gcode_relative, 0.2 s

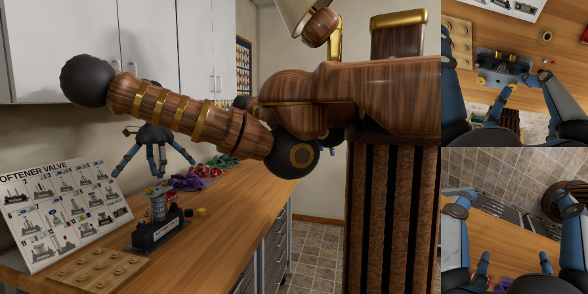R 248 -723 1132, 0 0 -100, 24 97 0, 195, tips 0 -110 179, 109 0 179, 0 109 179, -109 0 179. L 608 106 1165, -1 0 -100, 90 -44 -1, 26, tips 0 23 179, 146 0 157, 0 -23 179, -146 0 157. Base. Camera -104 876 1411, 50 -85 -15, -87 -50 -3

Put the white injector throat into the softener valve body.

T1 G91 G1 X-0.4 Y-0.3 Z-0.1
T2 G91 G1 X11.8 Y-37.8 Z-18.2 A0.0 B0.0 C0.0 S25.9
